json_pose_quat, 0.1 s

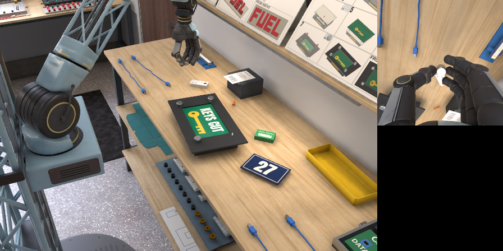R 661 486 104, -1 0 -100, 92 38 -1, 20, tips 0 -20 176, 30 17 177, 0 23 179, -30 17 177. Camera 98 -1019 869, 29 77 -57, 93 -37 -2
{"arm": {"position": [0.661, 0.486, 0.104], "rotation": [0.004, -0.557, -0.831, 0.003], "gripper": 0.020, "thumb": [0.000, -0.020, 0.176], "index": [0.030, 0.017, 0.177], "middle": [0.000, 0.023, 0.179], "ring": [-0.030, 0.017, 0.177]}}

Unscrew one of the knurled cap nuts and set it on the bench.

{"arm": {"position": [0.663, 0.509, 0.074], "rotation": [0.002, -0.631, -0.776, -0.002], "gripper": 0.005, "thumb": [0.000, -0.015, 0.174], "index": [0.030, 0.018, 0.177], "middle": [0.000, 0.014, 0.176]}}
